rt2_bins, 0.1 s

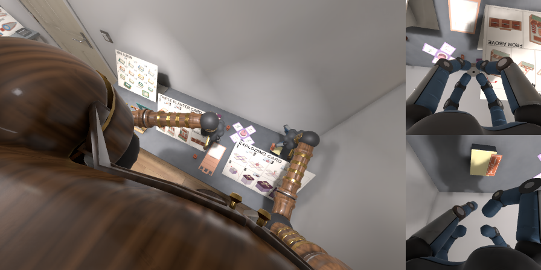R 726 -237 147, 46 0 -89, 60 74 31, 15, tips 0 0 179, 34 0 132, 0 34 132, -34 0 132. L 495 195 233, 36 5 -93, -77 57 -27, 23, tips 0 22 178, 21 0 179, 0 -21 179, -22 0 179. Camera 90 34 1026, 39 23 -89, 51 -86 0

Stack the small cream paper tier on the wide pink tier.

0 128 128 128 128 128 128 235 128 128 128 128 128 128 128 128 128 128 128 128 141 115 128 128 133 130 243 128 128 128 128 128 128 128 128 128 128 128 128
